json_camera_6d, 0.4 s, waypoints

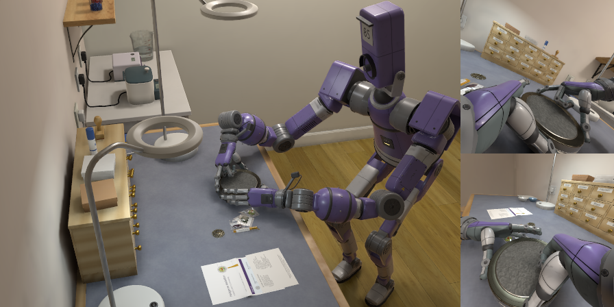R 19 95 1728, 34 90 28, -57 44 -70, 96, tips 16 -25 118, 20 35 72, 1 137 115, -10 32 69. L 57 129 1686, -44 -9 89, 90 -7 44, 96, tips 23 21 119, 26 -144 97, 5 -153 102, -17 -121 116. Camera 1049, 0 -84 -54
{"right": {"position": [0.019, 0.095, 1.728], "rotation": [0.750, -0.080, -0.656, -0.566, 0.435, -0.700], "gripper": 0.096, "thumb": [0.016, -0.025, 0.118], "index": [0.020, 0.035, 0.072], "middle": [0.001, 0.137, 0.115], "ring": [-0.010, 0.032, 0.069]}, "left": {"position": [0.057, 0.129, 1.686], "rotation": [-0.024, -0.994, -0.111, 0.896, -0.071, 0.439], "gripper": 0.096, "thumb": [0.023, 0.021, 0.119], "index": [0.026, -0.144, 0.097], "middle": [0.005, -0.153, 0.102], "ring": [-0.017, -0.121, 0.116]}}

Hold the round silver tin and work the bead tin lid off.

{"right": {"position": [0.020, 0.097, 1.728], "rotation": [0.754, -0.083, -0.652, -0.558, 0.443, -0.702], "gripper": 0.082, "thumb": [0.015, -0.019, 0.121], "index": [0.020, 0.035, 0.072], "middle": [0.005, 0.122, 0.123], "ring": [-0.010, 0.032, 0.069]}, "left": {"position": [0.057, 0.127, 1.687], "rotation": [-0.013, -0.994, -0.109, 0.897, -0.060, 0.438], "gripper": 0.096, "thumb": [0.018, 0.027, 0.116], "index": [0.026, -0.144, 0.097], "middle": [0.005, -0.153, 0.103], "ring": [-0.018, -0.130, 0.110]}}
